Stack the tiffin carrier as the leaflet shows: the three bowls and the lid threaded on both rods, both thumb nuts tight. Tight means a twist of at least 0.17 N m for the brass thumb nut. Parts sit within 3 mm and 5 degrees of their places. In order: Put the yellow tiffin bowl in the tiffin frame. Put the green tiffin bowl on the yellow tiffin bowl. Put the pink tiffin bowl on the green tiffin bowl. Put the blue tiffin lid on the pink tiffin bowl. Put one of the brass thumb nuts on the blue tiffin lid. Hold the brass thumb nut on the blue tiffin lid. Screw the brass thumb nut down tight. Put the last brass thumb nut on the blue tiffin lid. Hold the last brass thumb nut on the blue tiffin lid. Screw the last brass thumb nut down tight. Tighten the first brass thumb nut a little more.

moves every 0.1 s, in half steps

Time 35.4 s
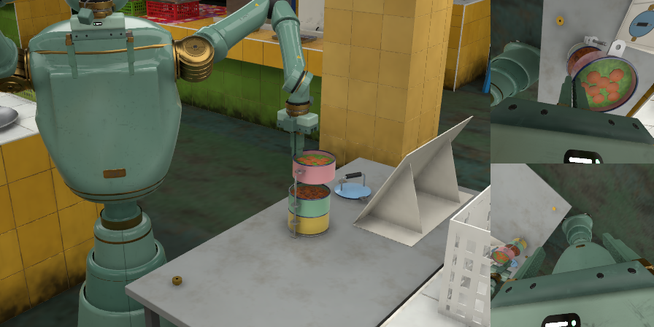C524 R422590571500600500402500480110e351548574 L534670648501600499576498435005e518571704

L482510512
L496510501
L503510497
L505510497
L501510498
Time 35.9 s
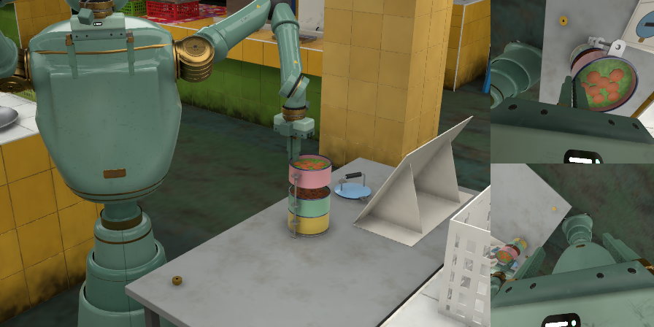C524 R422591570500600500402500480110e351548574 L532675649501600499577499436005e519572703

L498508500
hold
hold
hold
hold
L500508500
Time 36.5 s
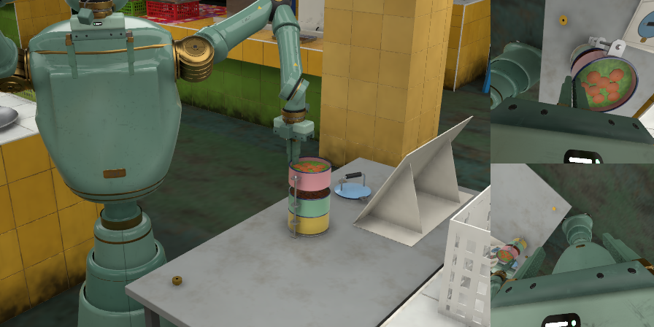C524 R422590570500600500402500480110e351548574 L532676649501600499576498435005e520573703

L500518500
L500518500
L498516500e507516496
L498514500e507516496
L500512500e505512497
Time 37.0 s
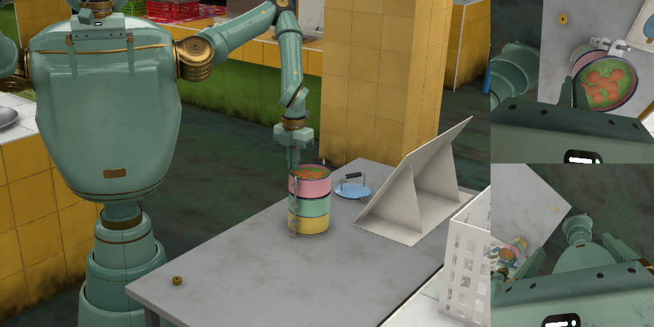C524 R422590571500600500402500480110e351548574 L532682649501600499576498436005e523576701

hold
L500500500500502500517
hold
hold
hold
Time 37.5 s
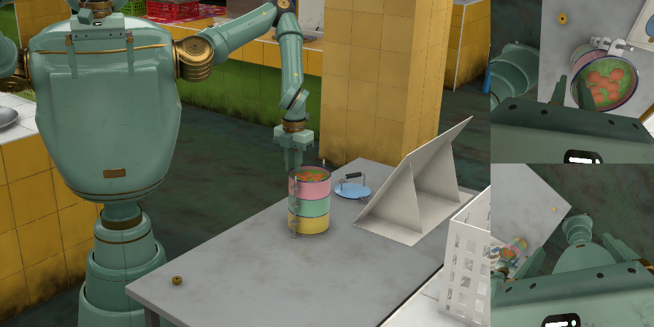C524 R422590571500600500402500480110e351548574 L532683649501600499576499435022e523577701

hold
hold
L503474503
L511454512500502500504
L533464533500510500500e469478526
L558484554500518500504e472494529
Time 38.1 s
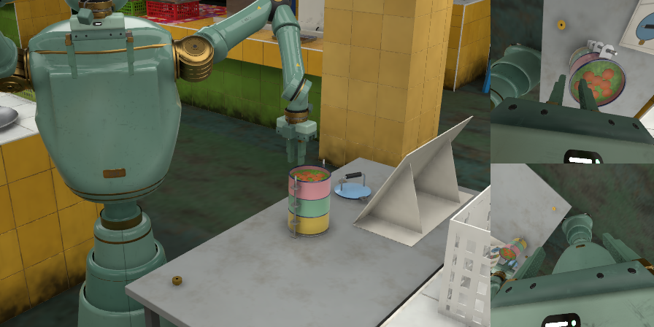C524 R422591570500600500402500480110e351548574 L536676653501600499574498433026e519573704

L573506565500520502500e481512525
L576522568500520502503e494526518
L576528568502522500500e501532514
L574530567501522498504e505536511
L572530567501522498500e506542509
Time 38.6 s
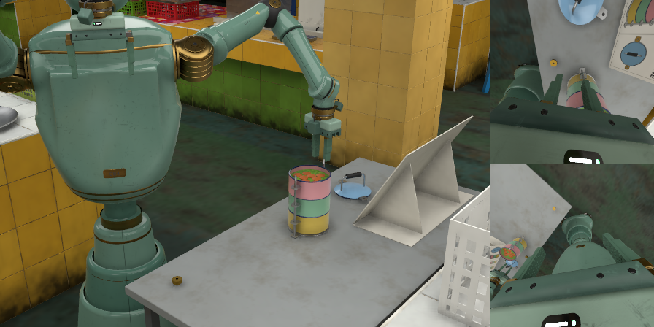C524 R422590570500600500402500480110e351548574 L554681669500600499560499420037e517580710

L574528567502522500504e510546506
L576530566502522500500
L576532566500522498503
L571540563500520498500
L563548555502518500500
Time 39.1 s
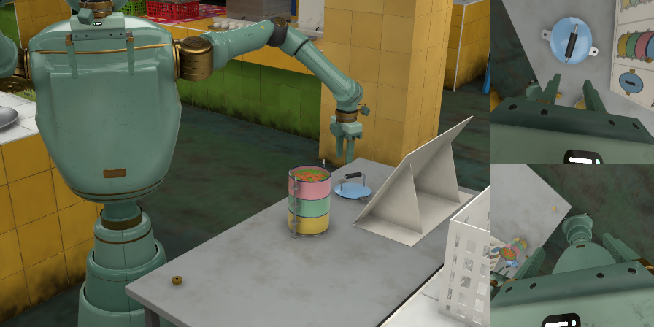C524 R422591571500600500402500480110e351548573 L576691689500600499542499409044e521595709

L541552535503512497500
L520550514501506498500
L507530504
hold
L500500500501500498500
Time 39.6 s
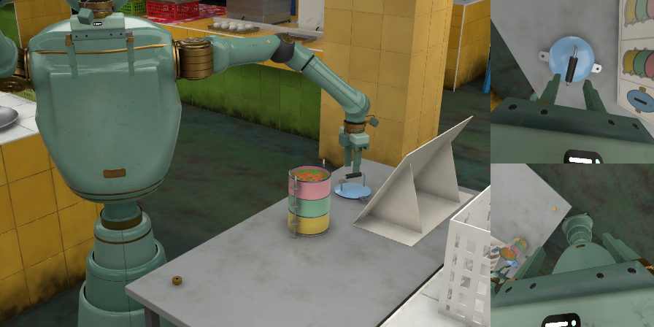C524 R422590571500600500402500480110e351548574 L582701694500600499536499407044e524604705

hold
hold
hold
hold
L506512509
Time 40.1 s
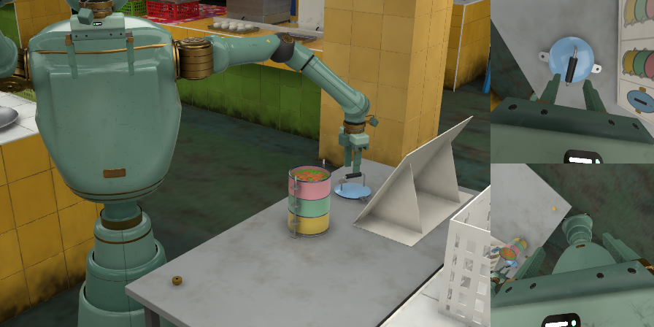C524 R422590571500600500402500480110e351548574 L583702695500600500536500407044e524604705

L514526515
L513530511
L505528505
L500528500e501530494
L500524500e497530497
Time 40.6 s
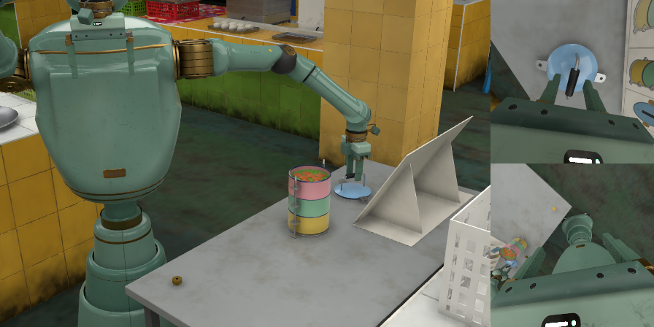C524 R422591571500600500402500480110e351548574 L585709697500600500536500407044e526613702

L500514500e498518499
Le498506500
hold
hold
L498500500500500500460
